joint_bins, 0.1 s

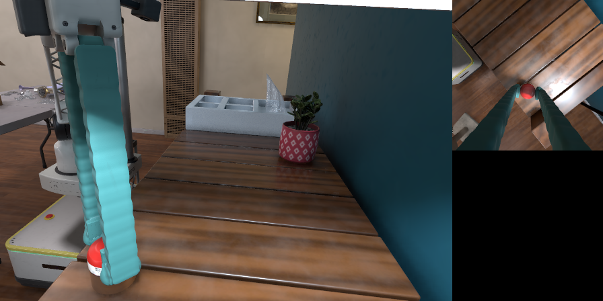R joints -37 47 41 0 93 82, 905 629 65, -1 0 -100, 71 70 -1, 60. Torso joints 179. Camera 1183 802 327, -93 -7 -37, -9 99 6

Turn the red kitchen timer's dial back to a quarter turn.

127 127 130 126 126 98 66 128
